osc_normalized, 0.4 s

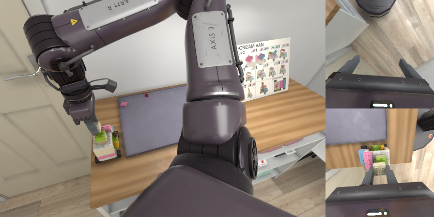R 431 -253 172, 0 0 -100, -70 71 0, 30. L 504 90 140, 0 0 -100, 0 100 0, 110. Base. Head -63 43. Camera 93 -74 545, 33 -65 -68, -89 -45 0

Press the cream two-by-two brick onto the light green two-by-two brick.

[-0.005, 0.047, -0.025, 0.000, 0.000, 0.000, 1.00, -0.001, -0.002, 0.001, 0.000, 0.000, 0.000, -1.00, 0.000, 0.000, 0.000, 0.000, 0.000]
